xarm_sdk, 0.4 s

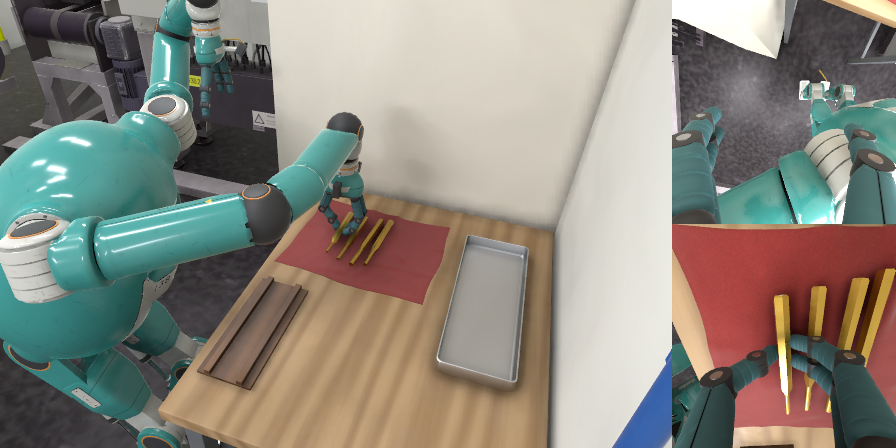R 488 157 901, 0 -1 -100, 97 -25 0, 9, tips 0 -13 144, 12 13 146, -12 13 145. L 170 328 1111, 0 -1 -100, 0 -100 1, 126, tips 0 75 145, 12 -74 147, -12 -74 147. Base. Camera 577 -738 1583, -9 79 -60, 99 12 1
right.set_servo_cartesian([488.5, 157.1, 901.0, 180.0, 0.4, 75.3])
right.set_gripper_position(60)
right.move_thumb(0.0, -13.1, 143.9)
right.move_index(11.5, 12.8, 145.7)
right.move_middle(-11.5, 12.9, 145.3)
left.set_servo_cartesian([169.9, 328.3, 1110.9, 179.5, 0.0, -0.1])
left.set_gripper_position(850)
left.move_thumb(0.0, 75.1, 145.5)
left.move_index(11.5, -74.0, 146.6)
left.move_middle(-11.5, -74.0, 146.6)
base.move(0.0, 0.0, 0.0)

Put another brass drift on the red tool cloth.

right.set_servo_cartesian([503.9, 152.9, 900.3, 179.7, 0.3, 75.2])
right.set_gripper_position(0)
right.move_thumb(0.0, 6.0, 133.9)
right.move_index(11.5, -3.9, 138.7)
right.move_middle(-11.5, -3.6, 138.3)
left.set_servo_cartesian([169.7, 328.5, 1110.9, 179.5, 0.0, 0.0])
base.move(-0.1, 0.0, 0.0)
